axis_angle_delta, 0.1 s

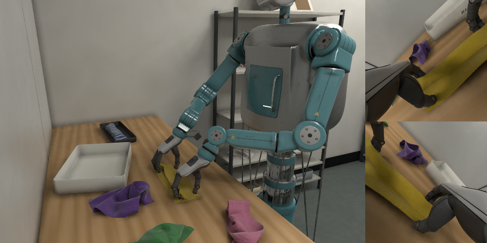R 506 -98 16, 1 0 -100, 100 0 1, 59, tips 15 10 124, 21 86 125, 4 83 125. L 507 113 16, 1 0 -100, -100 1 -1, 45, tips 15 -21 124, 21 -79 125, 4 -82 125. Base. Camera 849 914 532, -36 -89 -29, -92 38 -2

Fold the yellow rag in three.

right position: 0.0 0.0 -0.3; rotation: 0.06 1.00 -0.05 0.6; gripper: 6.0; thumb: 0.0 0.0 0.0; index: 0.0 -0.2 0.0; middle: 0.0 0.3 0.2
left position: 0.1 -0.1 0.6; rotation: 0.16 0.35 -0.92 1.3; gripper: 4.8; thumb: 0.0 0.5 0.0; index: 0.0 -0.1 0.0; middle: 0.0 0.1 0.0
base: 0.0 0.0 0.0
